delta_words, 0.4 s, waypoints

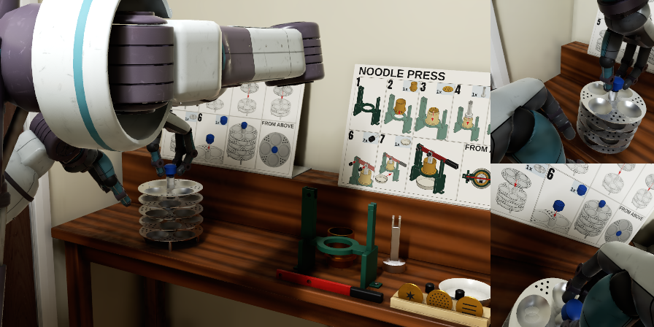R -183 432 1696, -2 100 1, 82 1 58, 23, tips 21 35 153, 34 78 154, 8 80 154. L -275 456 1539, 54 82 19, 33 0 -94, 18, tips 21 -31 153, 23 -85 155, 9 -54 92. Base. Camera 625, 0 24 97, 100 -1 0

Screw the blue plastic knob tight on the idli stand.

R up 1 ccw 15 tipright 1 open 3t501498500i500501500m500501500 L up 1 tipaway 0 close 1t500500500i500500499m500500500 B501501500
